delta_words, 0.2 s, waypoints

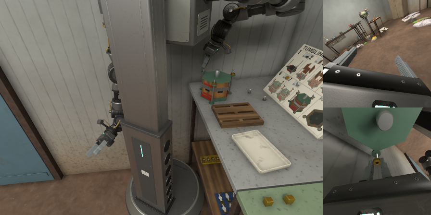R 231 408 1005, -29 94 18, -53 0 -85, 20. L -369 675 606, -49 14 -86, -62 63 46, 110. Base. Camera 1422, -3 57 82, 100 5 0

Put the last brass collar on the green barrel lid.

R down 5 near 1 close 20 L right 0
